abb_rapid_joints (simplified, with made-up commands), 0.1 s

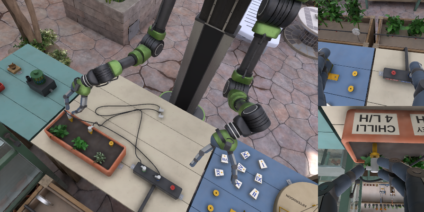R joints 8 13 90 139 55 101, 709 -358 141, 72 0 -69, -9 99 -9, 21, tips 0 -20 145, 12 18 146, -12 18 146. L joints 15 17 114 40 -88 75, 676 303 302, 75 19 -63, 13 -98 -14, 126, tips 0 75 145, 12 -74 147, -12 -74 147. Torso joints 687. Base. Camera 1002 154 1006, -53 -18 -83, -51 85 14
T_ROB_R: MoveAbsJ [8.4,13.1,89.5,138.6,54.7,101.3], v10, fine, tool0;
T_ROB_R: g_MoveTo 20.8;
T_ROB_R: Set_thumb [0.0,-19.7,145.1];
T_ROB_R: Set_index [11.5,18.2,146.4];
T_ROB_R: Set_middle [-11.5,18.3,146.5];
T_ROB_L: MoveAbsJ [14.8,16.6,113.6,39.7,-88.4,75.0], v10, fine, tool0;
T_ROB_L: g_MoveTo 126.1;
T_ROB_L: Set_thumb [0.0,75.2,145.4];
T_ROB_L: Set_index [11.5,-74.1,146.5];
T_ROB_L: Set_middle [-11.5,-74.1,146.5];
Set_torso [687.2];
Set_base [0.0,0.0,0.0];

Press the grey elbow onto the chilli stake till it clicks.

T_ROB_R: MoveAbsJ [8.5,17.0,89.0,141.9,64.4,105.5], v200, fine, tool0;
T_ROB_R: g_MoveTo 21.0;
T_ROB_R: Set_thumb [0.0,-19.5,145.3];
T_ROB_R: Set_index [11.5,17.9,147.2];
T_ROB_R: Set_middle [-11.5,17.9,146.5];
